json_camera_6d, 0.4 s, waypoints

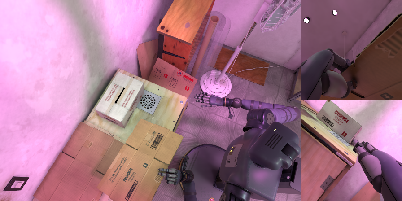R 380 32 1466, -58 20 79, -79 -37 -49, 29, tips 55 104 74, 27 143 97, 4 153 102, -18 145 98, -40 123 85. L 51 375 1071, -97 -18 -16, -19 22 96, 0, tips 13 -43 123, 24 -54 125, 5 -60 126, -10 -43 56, -22 -42 51. Base. Camera 2161, 0 -38 -93
{"right": {"position": [0.380, 0.032, 1.466], "rotation": [-0.190, 0.908, -0.374, -0.792, -0.367, -0.488], "gripper": 0.029, "thumb": [0.055, 0.104, 0.074], "index": [0.027, 0.143, 0.097], "middle": [0.004, 0.153, 0.102], "ring": [-0.018, 0.145, 0.098], "little": [-0.040, 0.123, 0.085]}, "left": {"position": [0.051, 0.375, 1.071], "rotation": [0.133, -0.960, 0.246, -0.194, 0.218, 0.956], "gripper": 0.000, "thumb": [0.013, -0.043, 0.123], "index": [0.024, -0.054, 0.125], "middle": [0.005, -0.060, 0.126], "ring": [-0.010, -0.043, 0.056], "little": [-0.022, -0.042, 0.051]}, "base": [0.000, 0.000, 0.000]}

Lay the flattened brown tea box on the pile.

{"right": {"position": [0.380, 0.032, 1.466], "rotation": [-0.190, 0.908, -0.374, -0.792, -0.367, -0.487], "gripper": 0.029, "thumb": [0.055, 0.104, 0.074], "index": [0.027, 0.143, 0.097], "middle": [0.004, 0.153, 0.102], "ring": [-0.018, 0.145, 0.098], "little": [-0.040, 0.123, 0.084]}, "left": {"position": [-0.004, 0.440, 1.044], "rotation": [0.128, -0.962, 0.241, -0.199, 0.213, 0.957], "gripper": 0.000, "thumb": [0.022, -0.063, 0.115], "index": [0.021, -0.043, 0.120], "middle": [0.005, -0.045, 0.117], "ring": [-0.011, -0.043, 0.055], "little": [-0.021, -0.042, 0.051]}, "base": [0.000, 0.000, 0.000]}
